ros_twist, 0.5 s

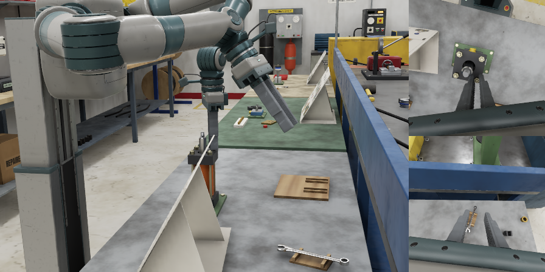R 654 -342 333, 57 -10 -82, -18 -98 0, 38. L 424 -2 190, 0 0 -100, -32 95 0, 12. Base. Camera 676 -1420 561, -19 95 -23, 98 19 -3

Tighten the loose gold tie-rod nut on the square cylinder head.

right_twist: {linear: {x: 0.000, y: 0.000, z: 0.000}, angular: {x: 0.00, y: 0.00, z: 0.00}}
right_gripper: {position: 0.038}
left_twist: {linear: {x: 0.000, y: 0.000, z: 0.001}, angular: {x: 0.00, y: 0.00, z: -2.01}}
left_gripper: {position: 0.000}
cmd_vel: {linear: {x: 0.000, y: 0.000}, angular: {z: 0.000}}
